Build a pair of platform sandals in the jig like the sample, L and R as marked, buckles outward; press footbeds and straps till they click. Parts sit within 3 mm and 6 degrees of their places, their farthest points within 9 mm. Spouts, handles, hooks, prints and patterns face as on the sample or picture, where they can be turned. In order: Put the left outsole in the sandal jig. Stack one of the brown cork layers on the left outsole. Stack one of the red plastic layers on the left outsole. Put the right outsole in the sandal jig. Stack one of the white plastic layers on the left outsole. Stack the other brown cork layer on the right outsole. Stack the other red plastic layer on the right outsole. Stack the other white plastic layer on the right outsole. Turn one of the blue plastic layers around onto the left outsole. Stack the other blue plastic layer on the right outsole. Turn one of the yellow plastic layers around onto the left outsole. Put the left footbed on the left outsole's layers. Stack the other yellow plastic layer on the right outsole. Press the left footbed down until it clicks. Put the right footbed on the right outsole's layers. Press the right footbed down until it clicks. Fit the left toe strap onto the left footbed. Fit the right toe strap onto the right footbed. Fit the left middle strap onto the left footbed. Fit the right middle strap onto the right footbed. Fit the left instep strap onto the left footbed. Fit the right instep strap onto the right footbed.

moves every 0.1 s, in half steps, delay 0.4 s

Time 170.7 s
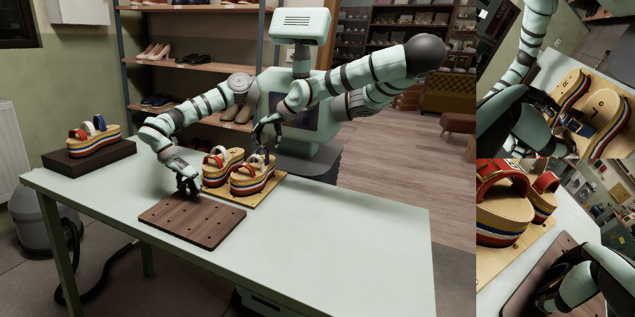C524 R467609441503600503588499452037t513513605i518563605m504564606e440578520 L529579466492599493587503450047t511491604i517432605m503432604e614510427

R514418561 L544500439t501499500
R519430574 L526494465
R525446585 L512494484
R530460591
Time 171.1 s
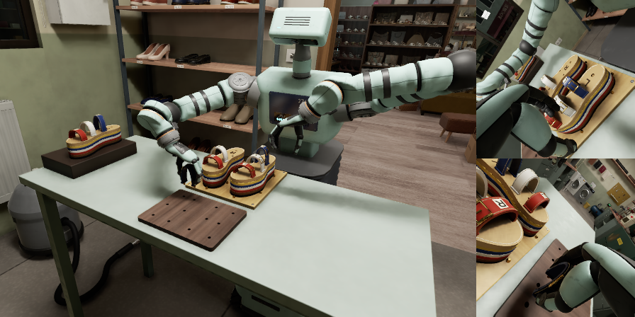C524 R468595444503600503588499452036t513514604i518563605m503564605e435569523 L541579449492599494587504450047t512491604i517432605m503431605e635521428

R540472592502502499500
R548482590
R558490587e495490556
R562500582503500496500
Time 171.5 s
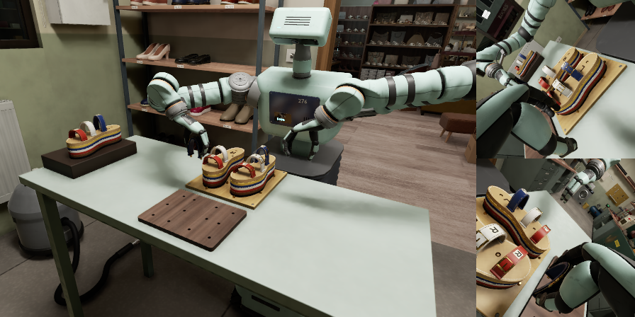C524 R473582461502600502587499451036t513514604i518562605m503563606e430561537 L546578442492600494587503450046t513490604i517431606m503431605e640522430

R561522571
R555542561
R538550538
R520548519
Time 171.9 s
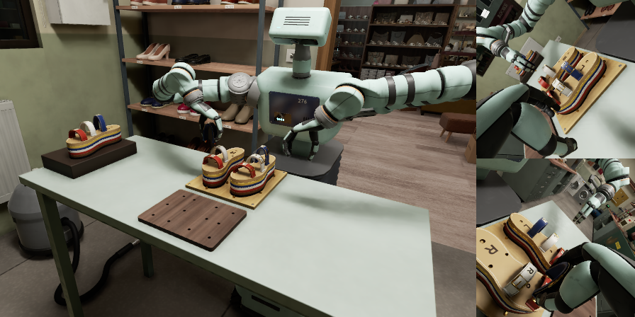C524 R484579480502600502587499450036t513514604i518562605m503563606e429558550 L546578442493600493587503450046t513490604i517431606m503431605e639522430

R509538508500502500500
R503524505500502500500
R502510503
hold
